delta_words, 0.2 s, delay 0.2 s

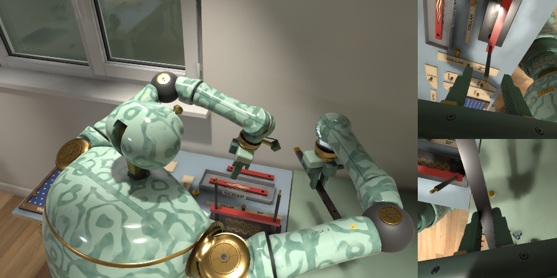R 314 717 655, 0 100 -1, 98 0 17, 17. L 74 730 731, -27 96 8, -20 3 -98, 44. Base. Camera 1032, -1 64 77, 100 1 0

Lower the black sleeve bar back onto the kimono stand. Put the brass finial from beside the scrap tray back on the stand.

R left 76 down 7 away 22 tipnear 2 ccw 24 close 17 L left 67 down 3 away 75 tipaway 4 ccw 30 tipright 9 open 6 B500500500
